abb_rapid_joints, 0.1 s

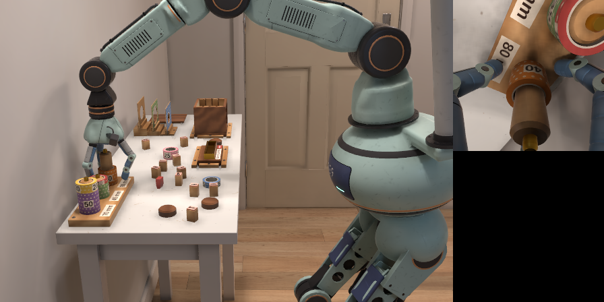R joints 6 55 62 1 54 4, 624 -65 40, 0 0 -100, 98 -18 0, 66, tips 0 -41 146, 36 20 146, -35 21 146. Torso joints 265. Camera 489 1165 501, -12 -94 -32, -99 14 -2
MoveAbsJ [5.7,55.1,62.3,0.9,54.1,4.0], vmax, fine, tool0;
g_MoveTo 65.9;
Set_thumb [0.0,-40.9,146.0];
Set_index [35.6,20.5,146.3];
Set_middle [-35.3,20.7,146.4];
Set_torso [264.9];

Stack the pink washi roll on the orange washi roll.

MoveAbsJ [5.7,54.1,62.5,0.9,54.8,4.0], vmax, fine, tool0;
g_MoveTo 67.0;
Set_thumb [0.0,-41.9,145.8];
Set_index [36.4,21.2,146.2];
Set_middle [-36.4,21.5,146.3];
